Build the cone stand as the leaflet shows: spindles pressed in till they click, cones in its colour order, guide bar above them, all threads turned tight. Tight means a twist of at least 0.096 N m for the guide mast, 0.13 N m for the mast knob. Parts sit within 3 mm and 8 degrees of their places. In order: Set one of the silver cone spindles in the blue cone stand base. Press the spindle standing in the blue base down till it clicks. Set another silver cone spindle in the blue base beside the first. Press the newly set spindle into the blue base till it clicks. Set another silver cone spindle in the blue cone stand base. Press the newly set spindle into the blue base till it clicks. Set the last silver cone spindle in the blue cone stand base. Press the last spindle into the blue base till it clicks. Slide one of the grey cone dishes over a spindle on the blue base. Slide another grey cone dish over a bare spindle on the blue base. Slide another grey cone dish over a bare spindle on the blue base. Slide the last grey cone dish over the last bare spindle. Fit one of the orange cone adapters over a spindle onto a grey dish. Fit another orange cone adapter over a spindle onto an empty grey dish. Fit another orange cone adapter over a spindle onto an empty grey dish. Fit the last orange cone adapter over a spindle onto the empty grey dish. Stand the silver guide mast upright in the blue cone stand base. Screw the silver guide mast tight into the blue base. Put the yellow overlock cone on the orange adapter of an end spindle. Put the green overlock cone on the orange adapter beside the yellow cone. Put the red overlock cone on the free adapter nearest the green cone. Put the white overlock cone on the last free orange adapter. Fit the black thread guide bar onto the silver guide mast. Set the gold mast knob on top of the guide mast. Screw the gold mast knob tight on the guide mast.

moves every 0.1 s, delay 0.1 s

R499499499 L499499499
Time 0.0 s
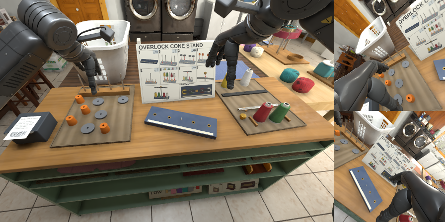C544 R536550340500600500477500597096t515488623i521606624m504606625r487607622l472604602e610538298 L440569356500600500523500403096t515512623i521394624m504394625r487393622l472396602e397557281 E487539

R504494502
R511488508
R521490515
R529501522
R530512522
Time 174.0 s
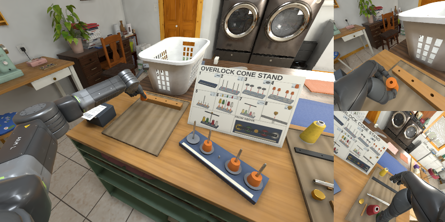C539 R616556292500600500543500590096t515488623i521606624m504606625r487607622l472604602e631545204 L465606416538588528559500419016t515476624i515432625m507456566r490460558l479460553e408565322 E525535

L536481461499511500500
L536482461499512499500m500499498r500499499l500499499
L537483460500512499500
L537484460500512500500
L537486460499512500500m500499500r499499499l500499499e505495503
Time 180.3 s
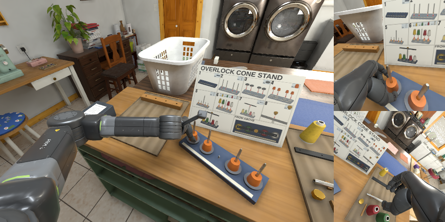C539 R616556292500600500543500590030t515524625i521568626m504569625r488569622l472572609e631545205 L522620355547588504509500400026t515481624i515425626m507457574r490459563l478460557e423577326 E525535

Ri500501500 Lr500500502l500500502
L499498500
L498491500e499493501
L495479500l501501501e495487502
L486469501e486483499
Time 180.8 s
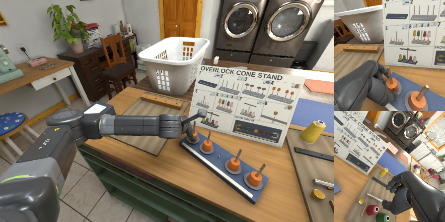C539 R616556292500600500543500590028t515525624i521568625m504568625r488569622l472571610e631545205 L522616355547588504509500400026t515481624i515425626m507457574r490459566l478461560e422575326 E525535

L474466503e475482494
L462469506e464481488
L455475507e459483483
L452480509e458484478
L451484509e457485473
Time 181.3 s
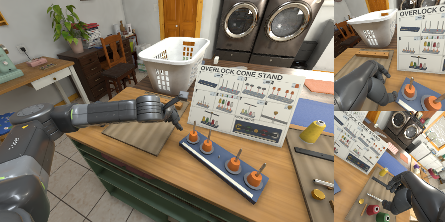C539 R616556292500600500543500590028t515525624i521568625m504568625r488569622l472571610e631545205 L503602358547588504509500400026t515481624i515425626m507457574r490459566l479461560e404565319 E525535

L450488508
L450491508
L450493508
L449495509
L450498509
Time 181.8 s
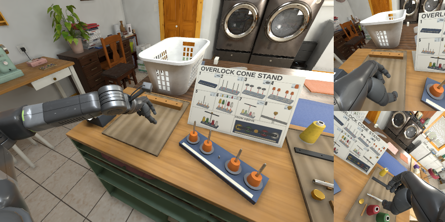C539 R616556292500600500543500590028t515525624i521568625m504568625r488569622l472571610e631545205 L477598363547588504509500400026t515481624i515425626m507457574r490459566l479461560e385559302 E525535

L451501509
L457504507
L465509506
L477510504
L490505502
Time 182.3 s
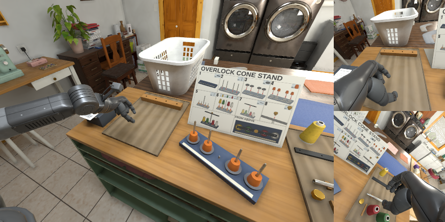C539 R616556292500600500543500590028t515525624i521568625m504568625r488569622l472571610e631545205 L457601367547588504508500400026t515481624i515425626m507457574r490459566l479461560e376555289 E525535

hold
hold
hold
hold
R501500500 L502499500
hold
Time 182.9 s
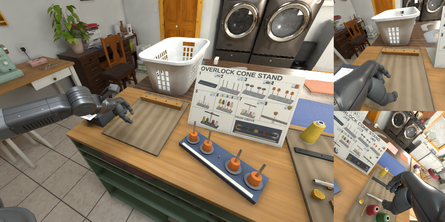C539 R617556292500600500543500590028t515525624i521568625m504568625r488569622l472571610e631545205 L457602367547588504509500400026t515481624i515425626m507457574r490459566l479461560e376555289 E525535

hold
R501500499
L500499499
E498500
E482501
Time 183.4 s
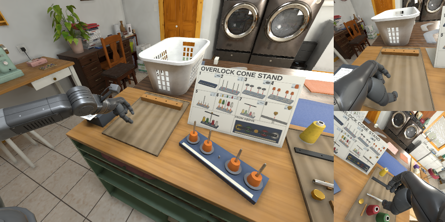C539 R617556292500600500542500591028t515525624i521568625m504568625r488569622l472571610e631545205 L457602367547588504509500400026t515481624i515425626m507457574r490459566l479461560e376555289 E525535

E454502
E419503
E389504
E373504
E373504
